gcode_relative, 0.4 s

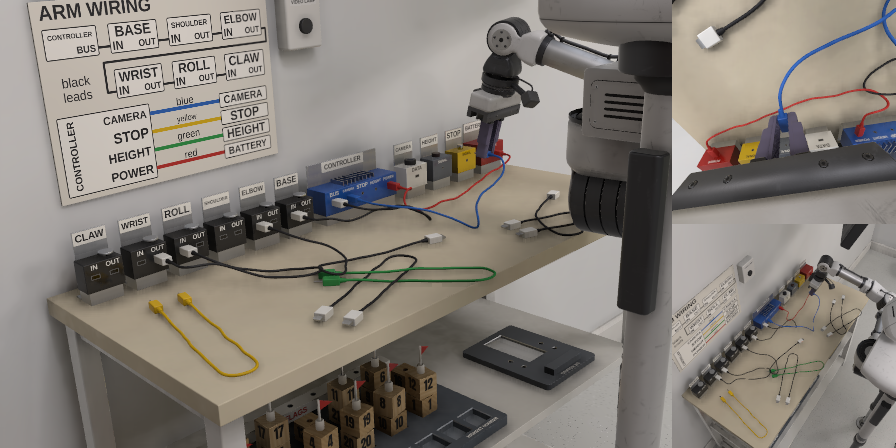R 687 -302 100, 23 1 -97, -6 100 0, 13. Base. Camera -255 920 460, 72 -63 -31, -67 -74 -6

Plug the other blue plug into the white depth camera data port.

G91 G1 X51.9 Y58.6 Z-23.6 A0.2 B0.1 C-2.5 S0.0
